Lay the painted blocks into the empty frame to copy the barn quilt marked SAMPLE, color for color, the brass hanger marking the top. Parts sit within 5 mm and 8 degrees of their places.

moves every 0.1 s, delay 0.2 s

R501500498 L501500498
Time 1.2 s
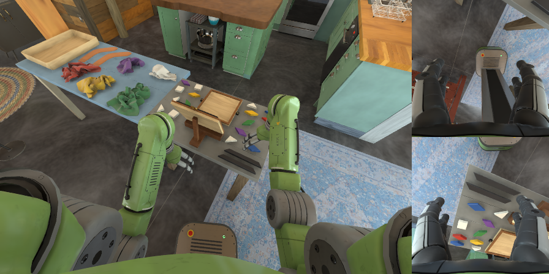C556 R566656341500600500400500509126t518426647i518574647m482574647r482426647e559611264 L470647313500600500600500492126t518574647i518426647m482426647r482574647e456613241

hold
B500497502
B501493504
B502490506
B502487508
B502484510
L502501498 B503481512
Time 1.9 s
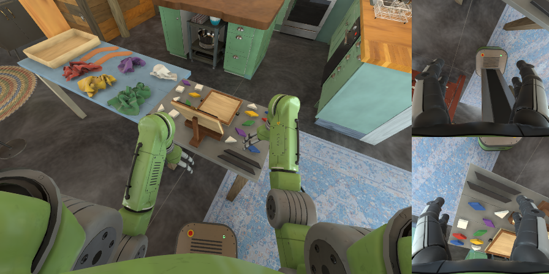C556 R567655341500600500400500509126t518426647i518574647m482574647r482426647e559611264 L471647313500600500600500492126t518574647i518426647m482426647r482574647e456613241

R501501498 B503478514
B504475516
B504472518
B504467519
B504463521
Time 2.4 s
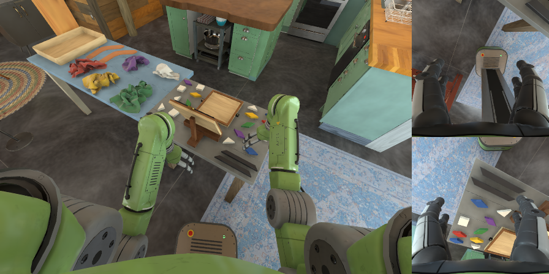C556 R566656342500600500400500509126t518426647i518574647m482574647r482426647e557611265 L470647314500600500600500491126t518574647i518426647m482426647r482574647e454613242

B506462523
B507461525
B508459527
B508456529
B508453530
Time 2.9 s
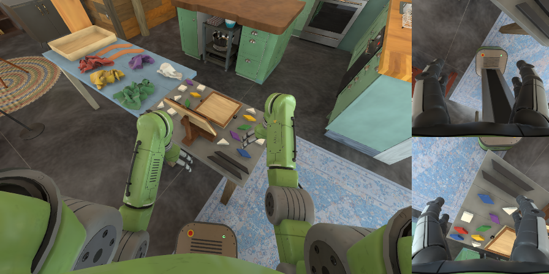C556 R564656345500600500400500508126t518426647i518574647m482574647r482426647e554611269 L468648316500600500600500492126t518574647i518426647m482426647r482574647e451614246

B508451531
B509448533
B510445535
B510443536
B510442537
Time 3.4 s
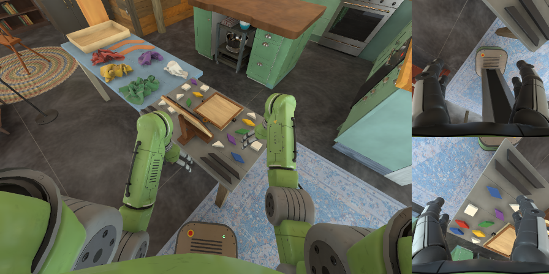C556 R564656345500600500400500509126t518426647i518574647m482574647r482426647e554611269 L468648316500600500600500492126t518574647i518426647m482426647r482574647e451614247

B510440538
B511438539
B511436540
B512434541
B512433542
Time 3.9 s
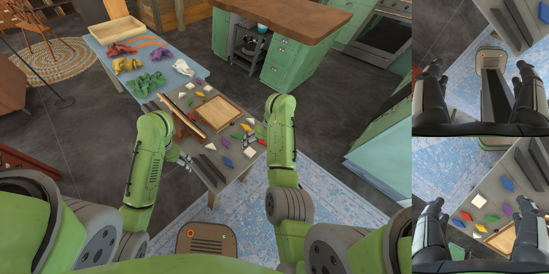C556 R564656344500600500400500509126t518426647i518574647m482574647r482426647e554611269 L468648316500600500600500492126t518574647i518426647m482426647r482574647e451614246

B512432543
B512431544
B513429545
B513429545
B513429545
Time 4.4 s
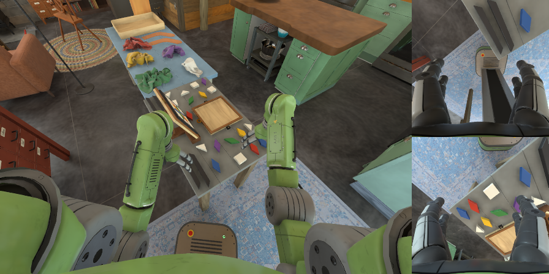C556 R564656344500600500400500509126t518426647i518574647m482574647r482426647e553611269 L468648316500600500600500492126t518574647i518426647m482426647r482574647e450614246

B513428545
B513427546
B513426547
B513427546
B513426546
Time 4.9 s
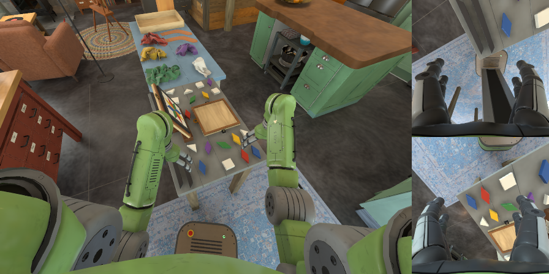C556 R564656344500600500400500509126t518426647i518574647m482574647r482426647e553611269 L468648316500600500600500492126t518574647i518426647m482426647r482574647e450614246

B514427546
B514427546
B513428546
B513428546
B513429545
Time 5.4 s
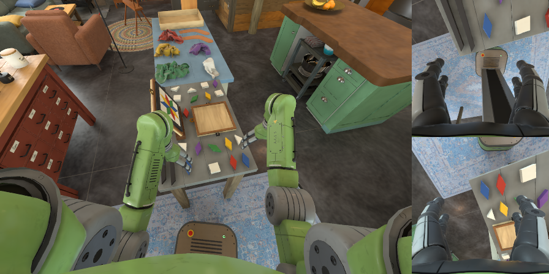C556 R564656345500600500400500509126t518426647i518574647m482574647r482426647e553611269 L468648316500600500600500492126t518574647i518426647m482426647r482574647e450614246

B513429545
B512430544
B512431543
B512432543
B512434542
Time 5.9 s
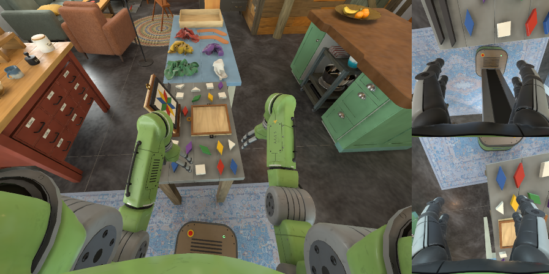C556 R564656344500600500400500509126t518426647i518574647m482574647r482426647e553611269 L468648316500600500600500492126t518574647i518426647m482426647r482574647e450614246

B511435541
B511437540
B511439539
B511440537
B510442536
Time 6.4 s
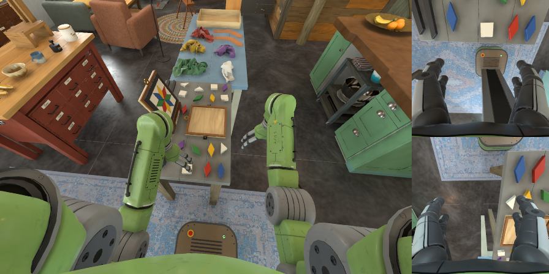C556 R564656344500600500400500509126t518426647i518574647m482574647r482426647e553611269 L468648316500600500600500492126t518574647i518426647m482426647r482574647e450614246

B509444535
B509447534
B509448533
B508451531
B507454529
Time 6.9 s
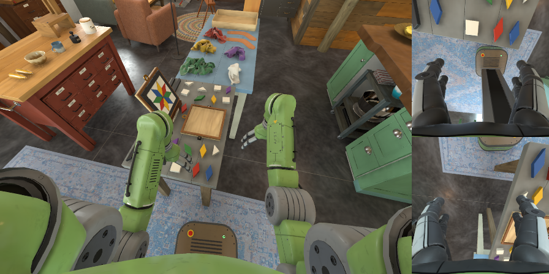C556 R564656344500600500400500509126t518426647i518574647m482574647r482426647e553611269 L468648316500600500600500492126t518574647i518426647m482426647r482574647e451614246

B507456528
B507458526
B507461524
B506465522
B505467521
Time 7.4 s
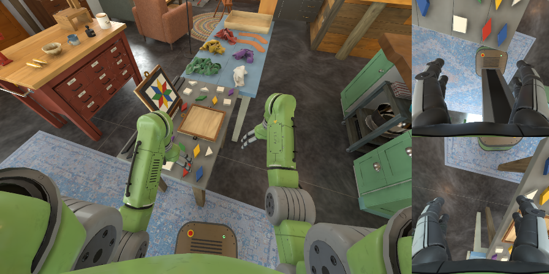C556 R564656344500600500400500509126t518426647i518574647m482574647r482426647e554611269 L468648316500600500600500492126t518574647i518426647m482426647r482574647e451614246

B504470519
B504473517
B504476515
B503479513
B503482512
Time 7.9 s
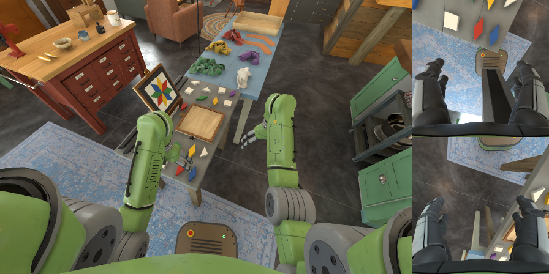C556 R564656344500600500400500509126t518426647i518574647m482574647r482426647e554611269 L468648316500600500600500492126t518574647i518426647m482426647r482574647e452614246

B502485510
B502488507
B501492505
B501495503
hold
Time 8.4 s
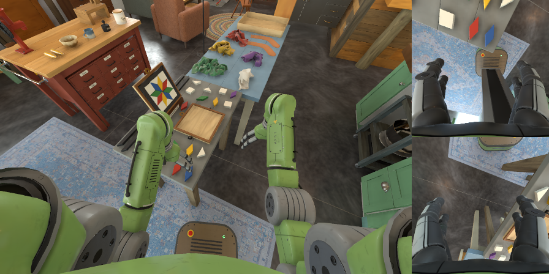C556 R564656344500600500400500509126t518426647i518574647m482574647r482426647e555611269 L468648316500600500600500492126t518574647i518426647m482426647r482574647e453614245

hold
hold
B501498502
B502494506
B505489512
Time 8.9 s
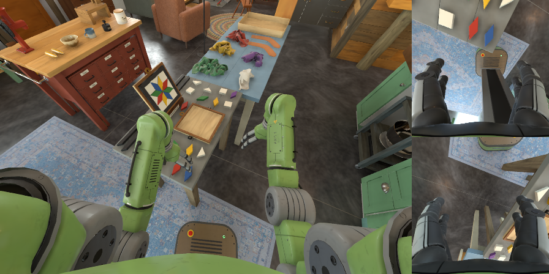C556 R564656344500600500400500509126t518426647i518574647m482574647r482426647e556611269 L468648316500600500600500492126t518574647i518426647m482426647r482574647e454614245

B508483517
B511477523
B514471529
B516466535
B519462541
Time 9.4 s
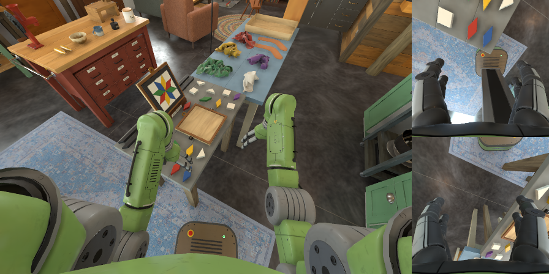C556 R565656345500600500400500509126t518426647i518574647m482574647r482426647e556611269 L468648316500600500600500492126t518574647i518426647m482426647r482574647e453614246

B521457546
B524453550
B526449553
B528446557
B529442561
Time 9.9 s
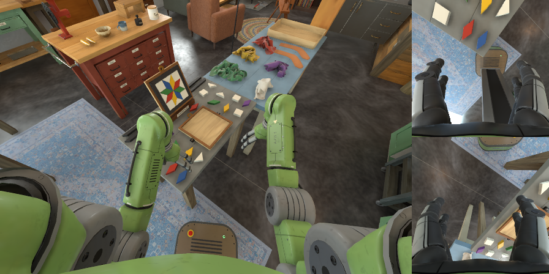C556 R564656345500600500400500509126t518426647i518574647m482574647r482426647e555611268 L468648316500600500600500492126t518574647i518426647m482426647r482574647e452614246

B531440564
B533437567
B534436569
B534435570
B535434571
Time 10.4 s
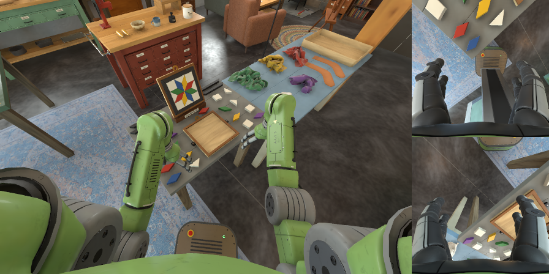C556 R564656345500600500400500509126t518426647i518574647m482574647r482426647e553611268 L468648316500600500600500492126t518574647i518426647m482426647r482574647e451614246

B535433571
B535433571
B535433570
B534435569
B533437568
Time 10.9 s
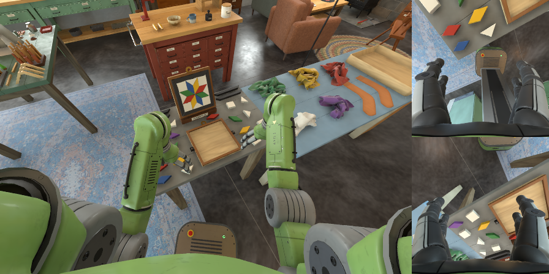C557 R561657342500600500400500509126t518426647i518574647m482574647r482426647e547611262 L465647314500600500600500492126t518574647i518426647m482426647r482574647e445613241

B531439565
B530441562
B529444560
B528447556
B525451552
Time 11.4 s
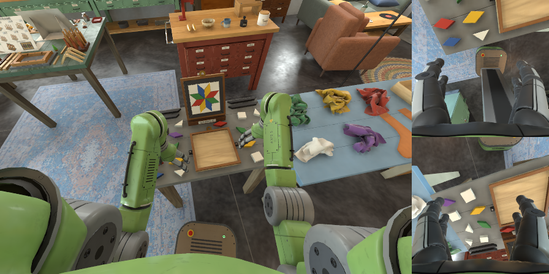C556 R558656346500600500400500508126t518426647i518574647m482574647r482426647e546610270 L462647317500600501600500492126t518574647i518426647m482426647r482574647e444613247

B523455548
B520460543
B517464537
B514470532
B512475527
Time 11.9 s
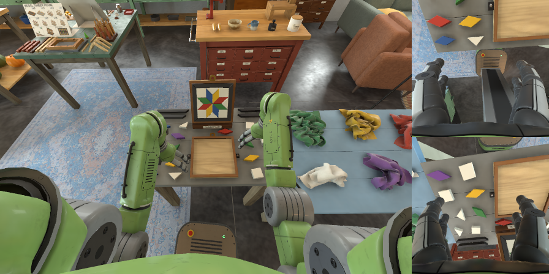C556 R558656344500600500400500508126t518426647i518574647m482574647r482426647e548610267 L462647315500600500600500492126t518574647i518426647m482426647r482574647e447613244

B509480521
B506485515
B504491509
hold
hold
